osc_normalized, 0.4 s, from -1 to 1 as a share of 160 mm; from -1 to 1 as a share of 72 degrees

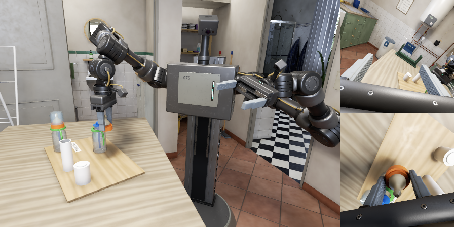R 575 -238 151, 0 0 -100, 98 21 1, 49. L 590 209 314, 78 -62 -7, -58 -76 31, 97. Base. Camera 1174 255 428, -89 -35 -29, -37 93 2

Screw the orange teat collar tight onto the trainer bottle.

[-0.197, -0.357, 0.158, -0.005, -0.004, -0.020, 0.26, 0.226, -0.530, -0.239, 0.048, -0.033, -0.184, -0.65, 0.000, 0.000, 0.000]
